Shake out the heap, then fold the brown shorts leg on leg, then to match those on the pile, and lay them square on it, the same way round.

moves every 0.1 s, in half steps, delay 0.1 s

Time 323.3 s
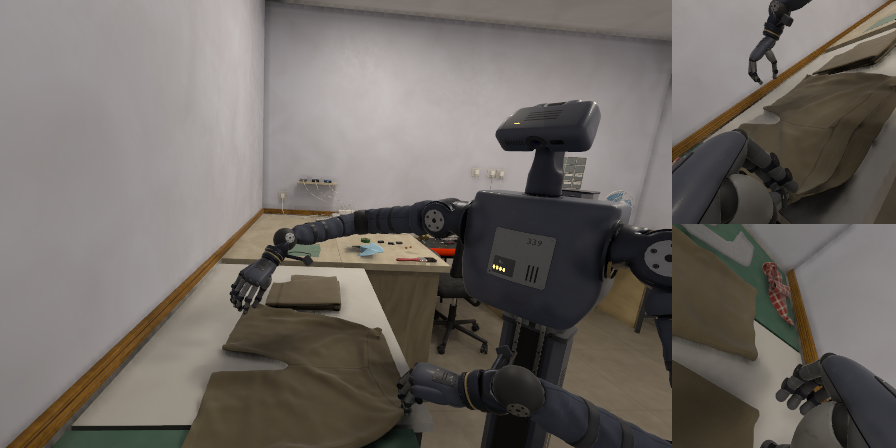C511 R445605449471595490469481407041t515519625i521575626m504574626r487575622l473577609e525557527 L547620391477591535582538456000t510449620i521444626m504441628r487453622l472451609e650607339

R507496396i500501500m500502500l500501500
R509496395502500499500t500499500i500501500r500501500
R507496396t500498500i500502500r500501500l500501500
R505498397502500499500l500501500 L502500499
R504500403m500501500r500502500l500502500
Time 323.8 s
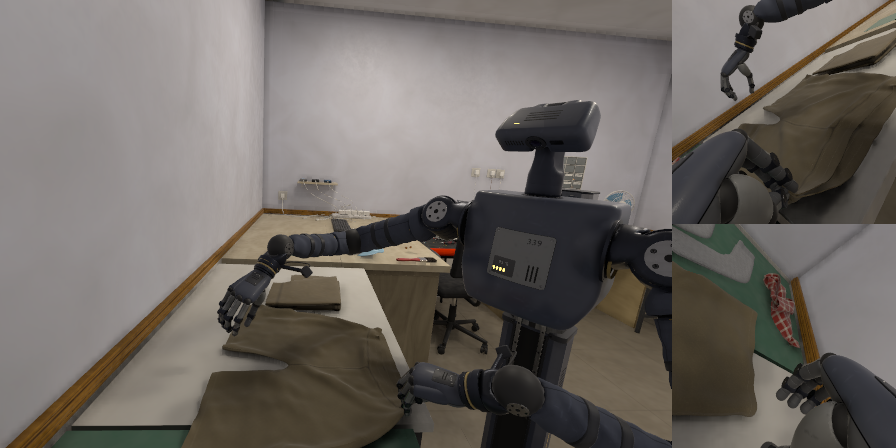C511 R446604421472596492469483406044t515517625i521577626m504576626r487577621l473579610e516571508 L547620391477591535582538456000t510449620i521444626m504441628r487453622l472451609e650607339

R503500404t500499500 L500500500
R503502404501502502500t500499500i500501500m500502500
R504504403t500499500
R503504401500500500500t500498500i500502500r500501500l500501500
R503504401502500499500
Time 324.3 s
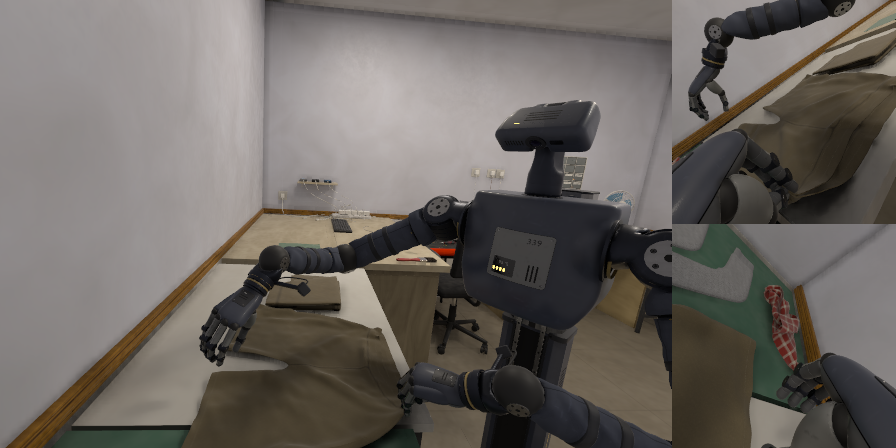C511 R447605394472596493469484406047t515516625i521578626m504578626r487578621l473580610e510578485 L547620391477591535582538456000t510449620i521444626m504441628r487453622l472451609e650607339

R501504402m500501500r500502500l500502500
R501506405
R499506406t500499500i500501500m500501500
R500506415501500502500
R501506427t500499500m500501500
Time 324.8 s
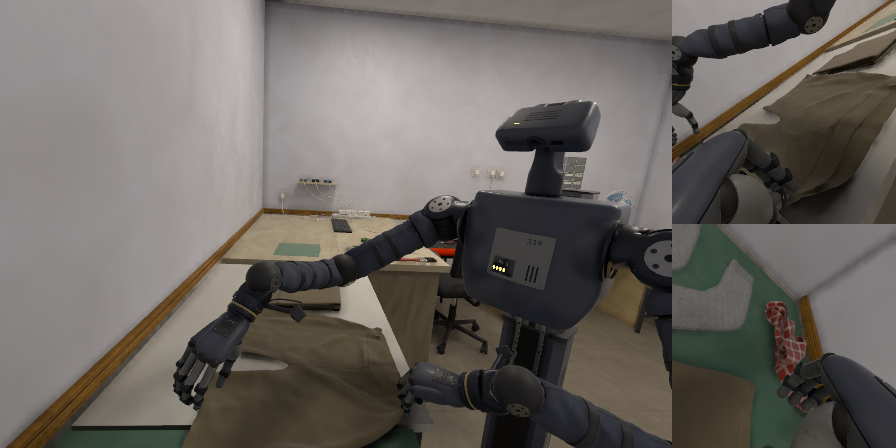C511 R447606369473596494468486406050t515514625i521579626m504579626r487580621l473582610e509578460 L547620390477591535582538456000t510449620i521444626m504441628r487453622l472451609e650607339

R500504442
R499502455500500500500
R500502468
R501502480
R500502490
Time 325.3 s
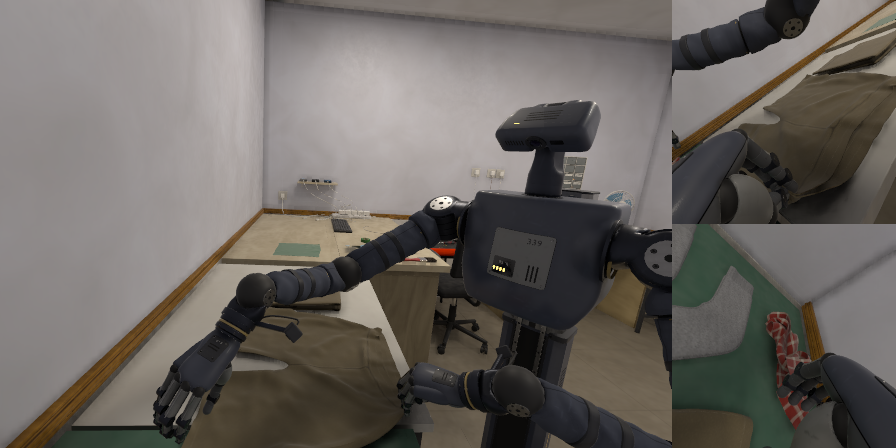C511 R447608357473596495468486406051t515514625i521580626m504580626r487580621l473582610e509575449 L547620390477591536582538456000t510449620i521444626m504441628r487453622l472451609e650607339

hold
hold
R499502498500498500500
R496508498501498502500t500501500i500499500m500499500r500498500l500498500
R496516493504496502500t500506499i500497499m500498499
R494524492505496504500t500504500i500496500m500496500r500497500
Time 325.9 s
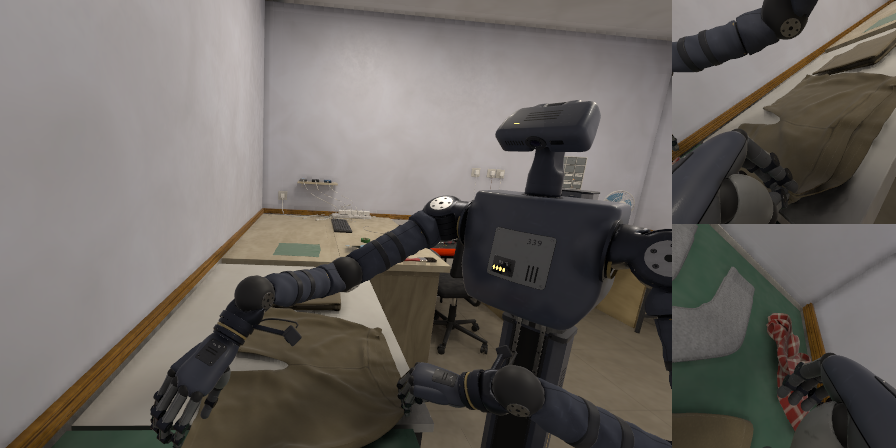C511 R446609357472596495470486406050t515514625i521579626m504580626r487579621l473581610e510575447 L547620391477591536582538456000t510449620i521444626m504441628r487453622l472451609e650607339

R493528490505496504500t501511499i500494499m500496499l500498500
R492532491505494504500t500502500i500498500m500497500r500497500
R493532490505494504500t500505500i500497500r500497500l500496500
R496530493505494504500t501512497i500493499m500496499r500496500l500495500
R497530495505494504500t500501500i500499500m500499500
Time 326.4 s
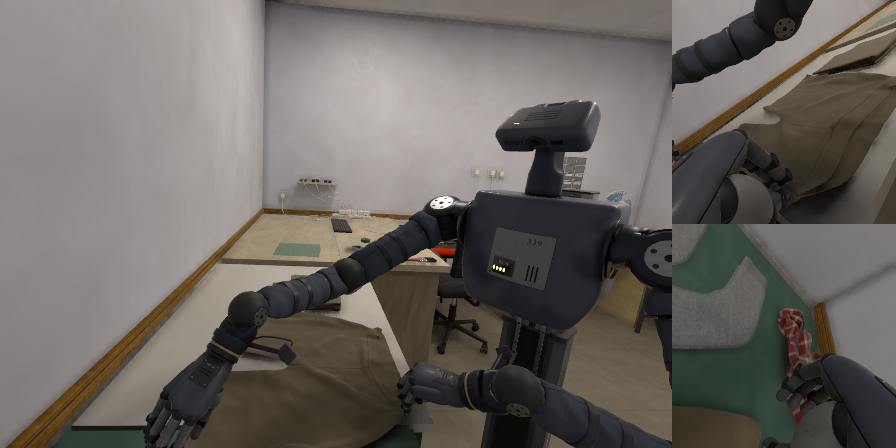C511 R444617354469595499475491404037t515522624i521574625m504575625r487575621l473577610e511574441 L547620391477591536582538456000t510449620i521444626m504441628r487453622l472451609e650607339

R495530496505494504500t501510498i500495499m500496499r500497500l500497500
R496532498503496505500t499494502i500501501m500498501
R499532498t500501500i500498500m500499500r500498500l500498500
R501532502501498502500t500508499i500495500m500498500
R500526500501498502500t500497500i500501500m500501500r500499500
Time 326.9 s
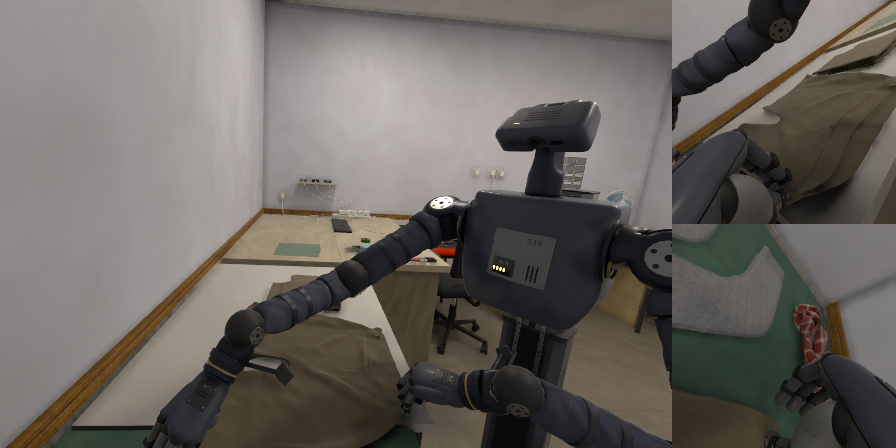C511 R443626354466594500479493402026t516529623i521569625m504572625r487571621l473573610e513575438 L547620390477591536582538456000t510449620i521444626m504441628r487453622l472451609e650607339

R500520500499498503500t499495501i500501501m500498501
R500514500
Ri500501500
Rt500497501
hold
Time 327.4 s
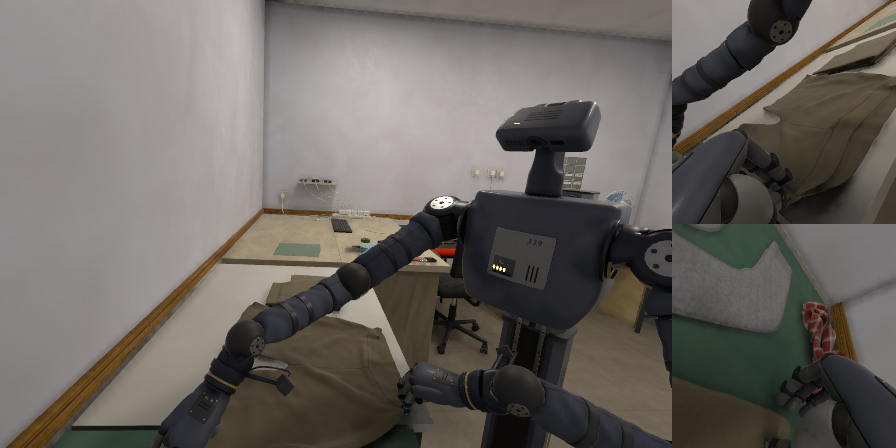C511 R443629353465594500480492402029t514526624i521570625m504570626r487571621l473572610e514575437 L547620391477591536582538456000t510449620i521444626m504441628r487453622l472451609e650607339

Rt501497500
Rt501500500i500497500m500498499r500497500l500497500
R501504504t501505499m500497499r500493500l500494500
R502502506t501501500m500496499r500497500l500498500
R502502506t501502500m500499500r500495500l500495500
R501502504t501512497i499493498m500497499r500497500
